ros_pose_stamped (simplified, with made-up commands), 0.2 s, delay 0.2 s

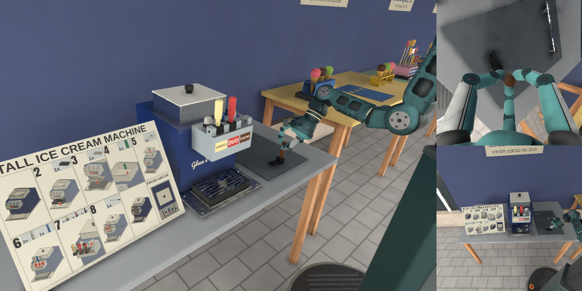R 370 275 819, 39 37 -84, 90 -33 28, 18, tips 0 -17 151, 14 8 151, -15 9 152. Base. Camera -566 617 1312, 88 -7 -47, -5 -100 5
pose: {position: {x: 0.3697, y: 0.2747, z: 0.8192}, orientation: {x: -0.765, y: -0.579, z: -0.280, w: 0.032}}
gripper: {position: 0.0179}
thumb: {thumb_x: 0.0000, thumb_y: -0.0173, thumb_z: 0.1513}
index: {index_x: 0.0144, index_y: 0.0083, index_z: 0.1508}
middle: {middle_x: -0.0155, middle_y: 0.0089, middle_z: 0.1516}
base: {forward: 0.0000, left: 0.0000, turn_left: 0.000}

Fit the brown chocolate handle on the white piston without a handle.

pose: {position: {x: 0.3693, y: 0.2749, z: 0.8354}, orientation: {x: -0.765, y: -0.579, z: -0.280, w: 0.032}}
gripper: {position: 0.0029}
thumb: {thumb_x: 0.0000, thumb_y: -0.0042, thumb_z: 0.1445}
index: {index_x: -0.0013, index_y: -0.0005, index_z: 0.1422}
middle: {middle_x: 0.0023, middle_y: -0.0014, middle_z: 0.1408}
base: {forward: 0.0001, left: 0.0000, turn_left: 0.000}
